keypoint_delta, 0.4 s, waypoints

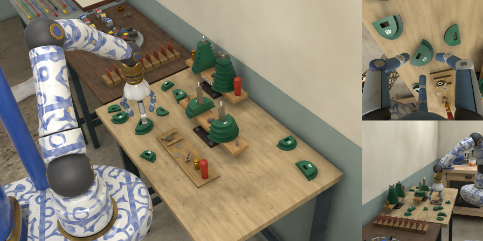R -231 981 1142, 0 100 0, 96 0 -27, 62, tips 0 -39 147, 34 20 147, -34 20 146. Base. Camera 1040, -7 67 74, 100 10 0

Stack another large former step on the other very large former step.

R503527497495500500504500499t500501500i499499500m501500500 B500500500
